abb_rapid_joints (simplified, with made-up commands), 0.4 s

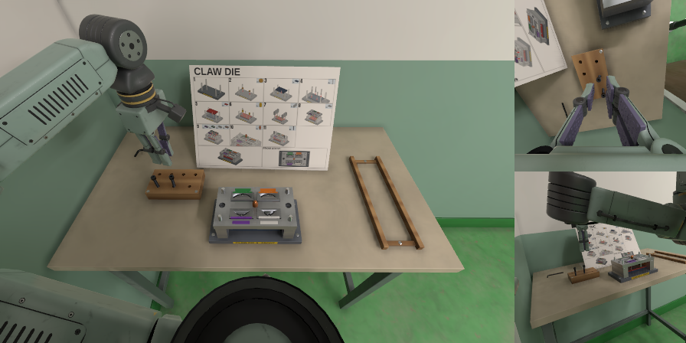R joints -86 104 74 107 71 100 78, 619 223 166, 0 0 -100, -97 23 0, 20. Torso joints 618. Base. Head 0 49. Camera 234 0 545, 66 0 -76, 0 -100 0
MoveAbsJ [-85.8,104.3,74.0,107.3,71.4,100.3,78.2], v10, fine, tool0;
g_MoveTo 19.6;
Set_torso [618.4];
Set_base [0.0,0.0,0.0];
Set_head [0.1,49.1];

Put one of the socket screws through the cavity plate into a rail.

MoveAbsJ [-85.8,102.8,75.4,106.6,73.4,99.9,114.0], v50, fine, tool0;
g_MoveTo 29.9;
Set_base [0.1,0.0,0.0];
